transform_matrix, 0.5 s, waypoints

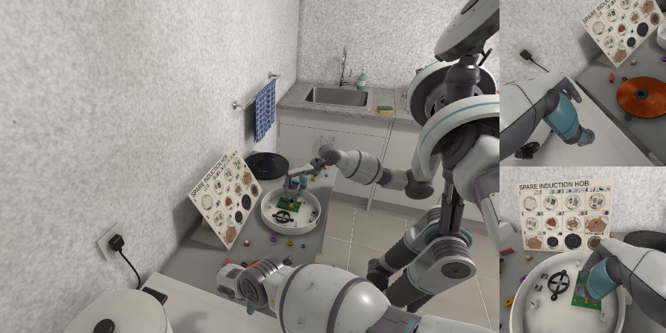R 507 -98 864, 5 55 -83, 99 -13 -3, 7, tips 22 39 153, 24 78 155, 9 54 87. L 522 501 955, 1 0 -100, -95 31 -1, 50, tips 21 -10 153, 21 -106 155, 8 -54 93. Base. Camera 301 879 1702, 33 -76 -56, -93 -37 -4
right matrix: 0.129 0.990 0.048 0.507 0.824 -0.135 0.550 -0.098 0.551 -0.031 -0.834 0.864; gripper: 0.007; thumb: 0.022 0.039 0.153; index: 0.024 0.078 0.155; middle: 0.009 0.054 0.087
left matrix: -0.306 -0.952 0.006 0.522 -0.952 0.306 0.000 0.501 -0.002 -0.006 -1.000 0.955; gripper: 0.050; thumb: 0.021 -0.010 0.153; index: 0.021 -0.106 0.155; middle: 0.008 -0.054 0.093
base: 0.000 0.000 0.000

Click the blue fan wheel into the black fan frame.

right matrix: 0.121 0.992 0.043 0.507 0.825 -0.125 0.551 -0.098 0.551 -0.031 -0.834 0.870; gripper: 0.015; thumb: 0.022 0.033 0.154; index: 0.023 0.086 0.157; middle: 0.009 0.055 0.093
left matrix: -0.312 -0.950 0.000 0.522 -0.950 0.312 0.000 0.501 0.000 0.000 -1.000 0.955; gripper: 0.049; middle: 0.008 -0.054 0.092
base: -0.001 0.000 0.000
